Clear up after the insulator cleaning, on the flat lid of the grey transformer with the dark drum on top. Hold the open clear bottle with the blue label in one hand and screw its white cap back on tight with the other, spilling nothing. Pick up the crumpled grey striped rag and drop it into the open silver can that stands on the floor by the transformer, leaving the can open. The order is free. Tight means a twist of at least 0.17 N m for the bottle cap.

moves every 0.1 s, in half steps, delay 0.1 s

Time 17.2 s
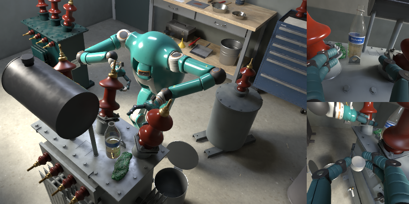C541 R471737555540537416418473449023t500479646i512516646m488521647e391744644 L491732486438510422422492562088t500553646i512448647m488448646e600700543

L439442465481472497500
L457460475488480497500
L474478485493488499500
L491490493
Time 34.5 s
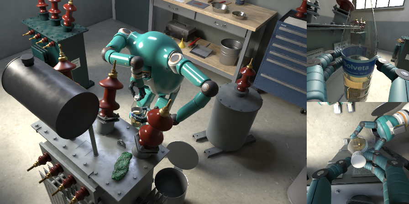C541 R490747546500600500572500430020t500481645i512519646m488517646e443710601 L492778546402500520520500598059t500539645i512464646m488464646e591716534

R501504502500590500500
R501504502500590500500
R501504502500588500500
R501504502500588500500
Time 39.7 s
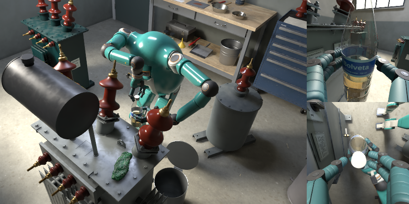C541 R490747546500600500554500584042t500470646i512529646m488529647e443704602 L492778546402500520520500598059t500539645i512464646m488464646e591716534

R502502499500394500500
R503502501500396500500t500503500i500497500m500497500e502498499
R501502502500396500500t500506499m500496499
R500502500500402500500t500502500m500498500
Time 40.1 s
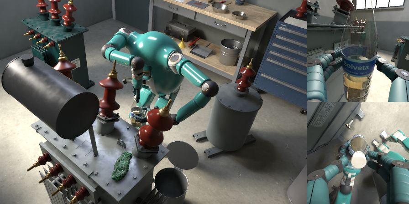C541 R490747546500600500488500599041t500470646i512529646m488528647e443705601 L492778546402500520520500598059t500539645i512464646m488464646e591716534

R500504500500440500500t500506498i500496499m500495499
R500502500500478500500t500499500i500499500m500500501
Rm500501500
Rt500502501i500497501m500497500
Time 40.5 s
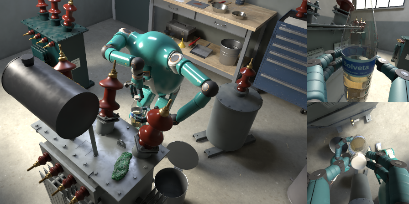C541 R490748546500600500444500583033t500475645i512525646m488525647e443706601 L492778546402500520520500598059t500539645i512464646m488464646e591716534

Rt500510501i500490501m500495500
Rt500510500i500490500
Rt500505500i500494500m500495500
Rt500500499i500500499m500498500
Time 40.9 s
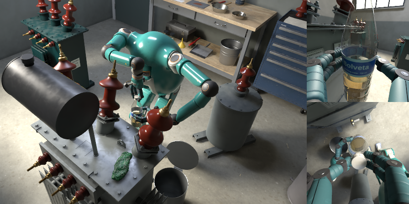C541 R490748546500600500444500583024t500480646i512520648m488521647e443706601 L492778546402500520520500598059t500540645i512464646m488464646e591716534

Rt500510496i500491497m500493498
Rt500519492i500485494m500488495
Rt500526488i500480492m500483493
Rt500519493i500485495m500488496
Rt500517493
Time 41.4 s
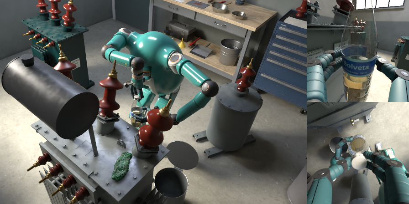C541 R490748546500600500444500583021t500482645i512519647m488520646e443706601 L492778546402500520520500598059t500540645i512464646m488464646e591716534

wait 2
R500500500500546500500
R500500500500594500500e500496500
R498500501500610500500
R498498501500610500500
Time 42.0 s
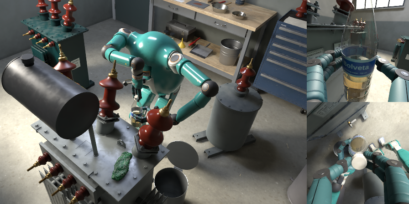C541 R490748546500600500475500597021t500481645i512519647m488520646e443706601 L492778546402500520520500598059t500540645i512464646m488464646e591716534

R498500501500610500500e498494501
R499500503500612500500
R499500503500612500500
R499500503500612500500
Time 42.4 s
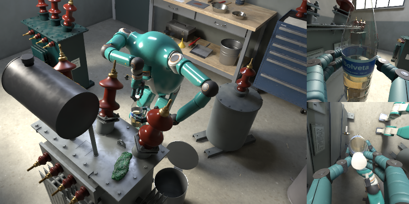C541 R490748546500600500546500589021t500481645i512519647m488520646e443705602 L492778545402500520520500598059t500540645i512464646m488464646e591716534

R499500503500610500500e496494502
R499500503500610500500
R501498502500612500500
R501500502500612500500
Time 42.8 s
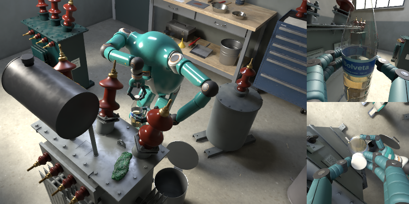C541 R490748546500600500599500516021t500481645i512519647m488520646e442704602 L492778546402500520520500598059t500540645i512464646m488464646e591716534

R501500502500612500500e500494500
R501500502500612500500
R503498503500612500500
R503498501500608500500e501492502
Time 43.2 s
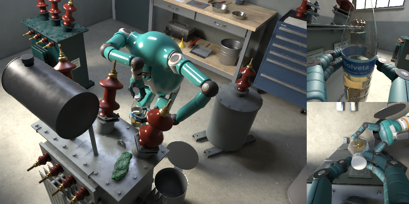C541 R490748547500600500577500437021t500481645i512519647m488520646e442704602 L492778546402500520520500598059t500540645i512464646m488464646e591716534

R503500501500588500500
R500500500500566500500
R500500500500556500500
R502500499500556500500
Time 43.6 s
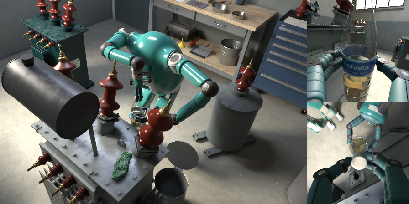C541 R490748547500600500522500402021t500481645i512519647m488520646e442703602 L492778546402500520520500598059t500540645i512464646m488464646e591716534

R503500501500556500500t500518493i500485495m500487495
R503498501500554500500t500521491i500483494m500485494e501492502
R500500500500496500500t500523490i500481493m500483493
hold
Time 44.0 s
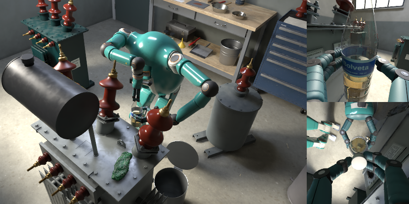C541 R491748547500600500486500401021t500481645i512519647m488520646e442702602 L492778546402500520520500598058t500539645i512464646m488464646e591716534

Rm500483494
hold
hold
R500500500500518500500t500521492i500482494m500485495
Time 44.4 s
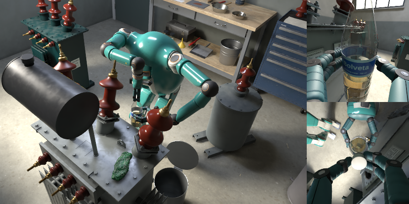C541 R491748547500600500492500400020t500482645i512519647m488520646e442703602 L492778545402500520520500598058t500539645i512464646m488464646e591716534

R500500500500536500500t500517493i500485495m500488496
R502500499500536500500t500518493m500487496
R502500499500528500500t500520491i500483493m500484494
R500500500500516500500t500523490i500481493m500482494
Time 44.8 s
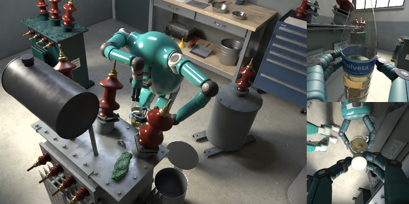C541 R491748547500600500474500403021t500481646i512519647m488520646e442703602 L492778546402500520520500598058t500539645i512464646m488464646e591716534

Rt500524489m500481493
hold
hold
R500500500500518500500
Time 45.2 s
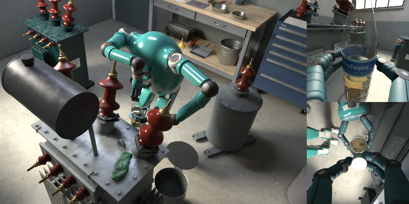C541 R491748546500600500468500405020t500482645i512517646m488520646e442703602 L492778546402500520520500598058t500539645i512464646m488464646e591716534

R500500500500532500500
R500500500500524500500
Rt500523490i500485494
hold
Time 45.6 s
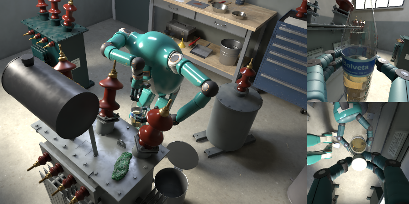C541 R491748546500600500454500411020t500482645i512516646m488521646e442703602 L492778546402500520520500598058t500539645i512464646m488464646e591716534

hold
Rt500512496i500493498m500490497
Rt500499500i500499500m500499500
Rt500498500i500501500m500501500
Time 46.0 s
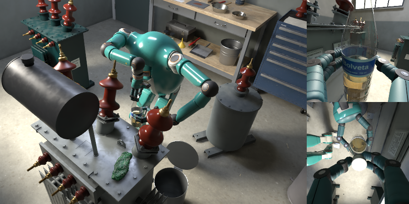C541 R491748546500600500454500411020t500482645i512516646m488521646e442703602 L492778546402500520520500598058t500539645i512464646m488464646e591716534

Rt500497500i500503500m500502500
Rt500497500i500504500m500503500
Rt500492500i500510500m500507500
Rt500490500i500515500m500511500
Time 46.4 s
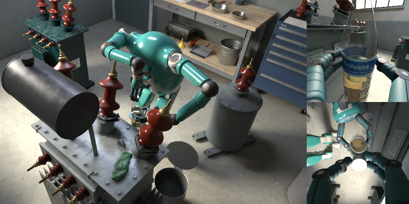C541 R491748546500600500454500411026t500478646i512519647m488524647e442703602 L492778546402500520520500598058t500539645i512464646m488464646e591716534

Ri500511500m500507500
Ri500505500m500501500
hold
R500490500
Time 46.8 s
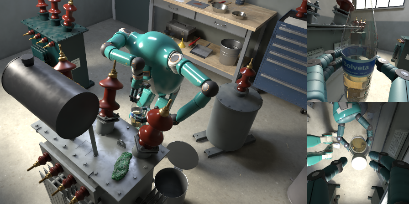C541 R491748546500600500453500411046t500469646i512531647m488532647e442703602 L492778545402500520520500598058t500539645i512464646m488464646e591716534

R500472500
R491460508
R475456522
R453464538e441472525
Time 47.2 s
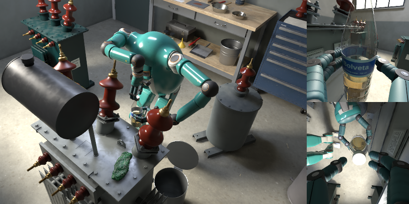C541 R490743547500600500453500411045t500468646i512531647m488530647e442700603 L492778545402500520520500598058t500539645i512464646m488464646e591716534

R435482552e419472535
R427496558e411486541 L502490495
R429502557e415502541 L504474485500496500500
R442498547e433502537 L510452472500490500500
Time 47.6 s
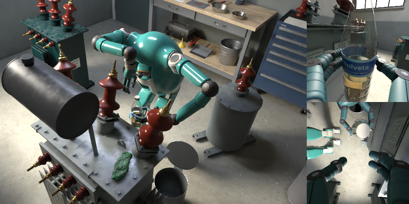C541 R477739557500600499453499412045t500468646i512531647m488530647e426696610 L492778545402500520520500598058t500539645i512464646m488464646e592716535

R459502535 L516434461500486500500
R476500521 L518418451500480500500
L517414449500476500500
L516412445501474502500
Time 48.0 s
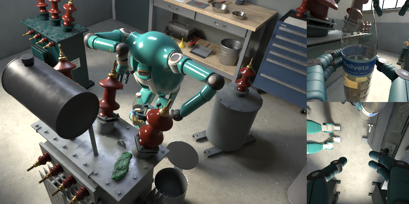C541 R468739565500600500453500411045t500468646i512531647m488530647e415696616 L495764536400500509509500600058t500539645i512464646m488464646e600707542

L512414442501472502500
L504416439500468500500
L498422435500466500500
L490430432500466500500
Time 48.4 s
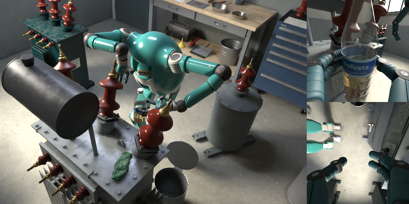C541 R468739565500600500453500411045t500468646i512531647m488530647e415696616 L497745523401500487487500599058t500539645i512464646m488464646e610700553

L483438431500466500500
L479446431499468503500
L476458434499468503500
L472466436500468500500
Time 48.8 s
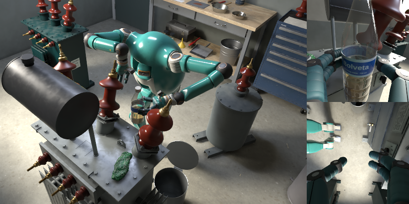C541 R468739565500600500453500411045t500468646i512531647m488530647e415696616 L494732507407500463463500593058t500539645i512464646m488464646e610699554

L469468439500466500500
L469472439500464500500
L472478445500462500500
L473482453500462500500
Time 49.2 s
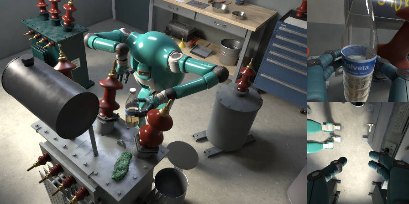C541 R468739565500600500453500412045t500468646i512531647m488530647e415696616 L487724493420499441441500580058t500539645i512464646m488464646e603700546

L477484462500462500500e436494458
L479486467500462500500
L479486467500464500500
L478492459502468499500
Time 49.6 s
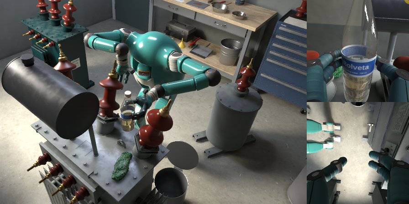C541 R468739565500600500453500411045t500468646i512531647m488530647e415696616 L483721484440499420420500560058t500539645i512464646m488464646e589699537

L472496445500478500500
L464502431500490500500
L461506425500496500500
L464506426
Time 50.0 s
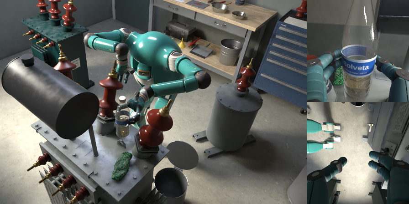C541 R468739565500600500453500412045t500468646i512531647m488530647e415696616 L477721471454500411411500546058t500539645i512464646m488464646e575700530

L466514432
L471524443
L482542464
L493554483
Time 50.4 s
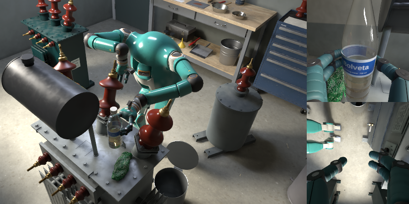C541 R468739565500600500453500412045t500468646i512531647m488530647e415696616 L470723458455500411411500545058t500539645i512464646m488464646e565703527

L499552494
L499540498
L499528498
L500520500
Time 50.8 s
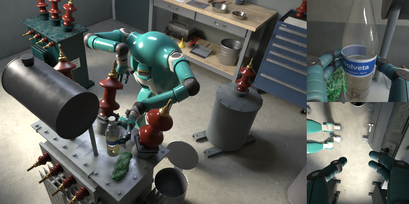C541 R468739565500600500453500411045t500468646i512531647m488530647e415696616 L468735454454500411411500546058t500539645i512464646m488464646e562709526

hold
L500502500
hold
hold
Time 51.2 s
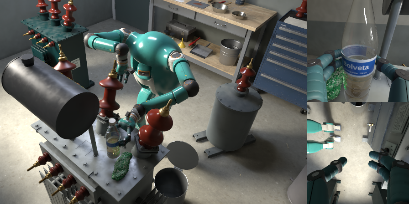C541 R468739565500600500453500412045t500468646i512531647m488530647e415696616 L468737454454500411411500546058t500539645i512464646m488464646e562710525

L501502502t500483497i500514497m500513497
Lt500494499i500505499m500505499
L500502500t500501500i500499500m500499500
Lt500502500i500498500m500498500
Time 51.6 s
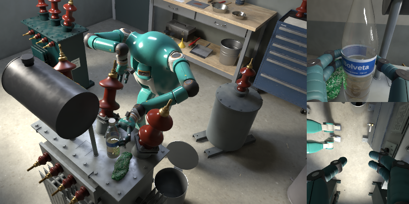C541 R468739565500600500453500412045t500468646i512531647m488530647e415696616 L468737454454500411411500546059t500540645i512464646m488464646e562710525

Lt500502500i500497500m500497500
Lt500503500i500496500m500496500
Lt500511500i500487500m500487500
Lt500513500i500487500m500487500
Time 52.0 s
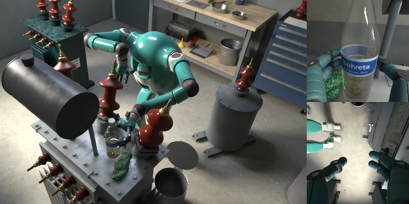C541 R468739565500600500453500412045t500468646i512531647m488530647e415696616 L468738454454500411411500546067t500544645i512460646m488460646e562710525

Lt500508500i500491500m500491500
Lt500501500
hold
hold
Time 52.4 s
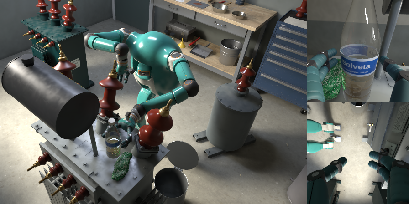C541 R468739565500600500453500412045t500468646i512531647m488530647e415696616 L468738454454500411411500546089t500555645i512449647m488448646e562710525

L501496502
L505484511e508486503
L508468523e516474506
L512456532
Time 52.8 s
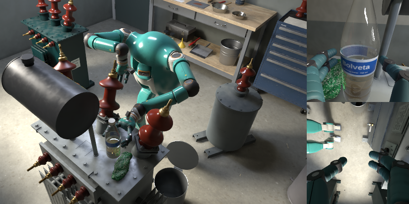C541 R468739565500600500453500412045t500468646i512531647m488530647e415696616 L468736455454500411411500546088t500553645i512448647m488448646e562709526

L517454539
R500498500 L522452547
L528460555
L536466567
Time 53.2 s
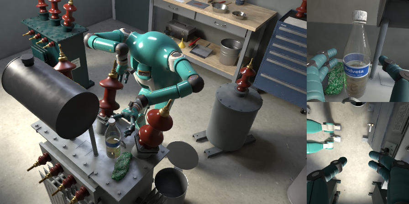C541 R468739565500600500453500412045t500468646i512531647m488530647e415696616 L472727464454500411411500546088t500553645i512448647m488448646e569703528

L544474577
L549482579
L552490576
L542496558
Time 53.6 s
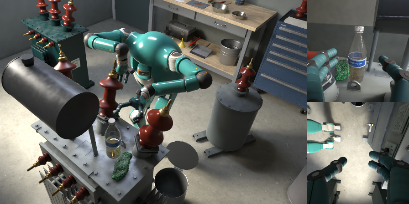C541 R468739565500600500453500412045t500468646i512531647m488530647e415696616 L480721477454500411411500546088t500553645i512448647m488448646e580700532

L530500539
L515502520
hold
hold
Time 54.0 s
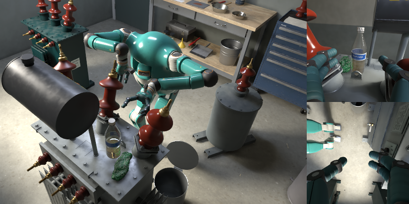C541 R468739565500600500453500412045t500468646i512531647m488530647e415696616 L488720489454500411411500546088t500553645i512448647m488448646e587699535

hold
L500500500
hold
hold
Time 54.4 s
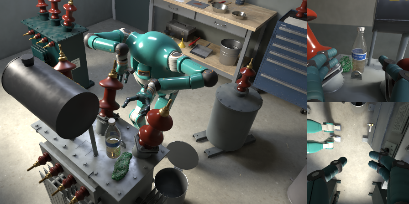C541 R468739565500600500453500412045t500468646i512531647m488530647e415696616 L488720489454500411411500546088t500553645i512448647m488448646e587699535

hold
hold
hold
hold
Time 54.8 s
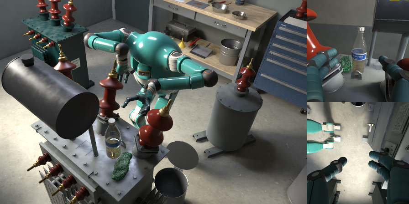C541 R468739565500600500453500411045t500468646i512531647m488530647e415696616 L488720489454500411411500546088t500553645i512448647m488448646e587699535

done
